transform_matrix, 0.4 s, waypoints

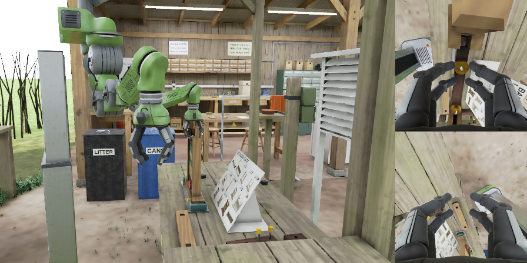R 139 -676 1138, 1 0 -100, -85 53 -1, 34, tips 19 -25 147, 18 25 147, -18 24 146, -18 -25 147. L 571 94 1028, 0 0 -100, 98 -19 0, 24, tips 19 21 146, 18 -19 146, -18 -17 146, -18 16 145. Base. Camera -74 -1495 1364, 38 91 -18, 92 -39 1
right matrix: -0.532 -0.847 0.010 0.139 -0.847 0.532 0.004 -0.676 -0.009 -0.006 -1.000 1.138; gripper: 0.034; thumb: 0.019 -0.025 0.147; index: 0.018 0.025 0.147; middle: -0.018 0.024 0.146; ring: -0.018 -0.025 0.147
left matrix: 0.190 0.982 0.003 0.571 0.982 -0.190 -0.004 0.094 -0.004 0.003 -1.000 1.028; gripper: 0.024; thumb: 0.019 0.021 0.146; index: 0.018 -0.019 0.146; middle: -0.018 -0.017 0.146; ring: -0.018 0.016 0.145
base: 0.000 0.000 0.000

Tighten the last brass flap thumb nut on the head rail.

right matrix: -0.532 -0.847 0.010 0.139 -0.847 0.532 0.004 -0.677 -0.009 -0.006 -1.000 1.137; middle: -0.018 0.025 0.146; ring: -0.018 -0.024 0.147
left matrix: 0.181 0.984 0.000 0.571 0.984 -0.181 -0.001 0.093 -0.001 0.000 -1.000 1.027; gripper: 0.036; thumb: 0.018 0.025 0.146; index: 0.018 -0.026 0.147; middle: -0.018 -0.024 0.147; ring: -0.018 0.024 0.146
